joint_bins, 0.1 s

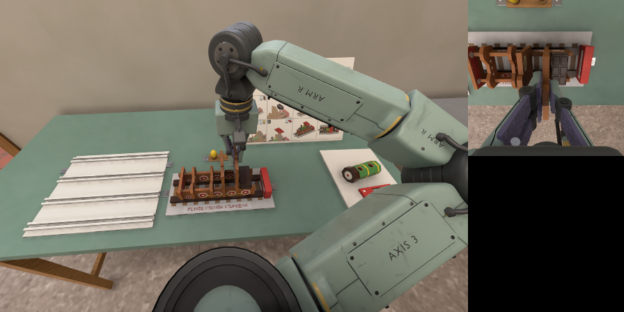R joints 74 105 -60 127 -59 103 -119, 545 -37 154, 0 0 -100, -1 -100 0, 8. Torso joints 618. Base. Head -5 48. Camera 235 -7 500, 67 -6 -74, -8 -100 0

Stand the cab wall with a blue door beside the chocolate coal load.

128 127 126 129 126 127 128 18 128 128 128 128 128 128
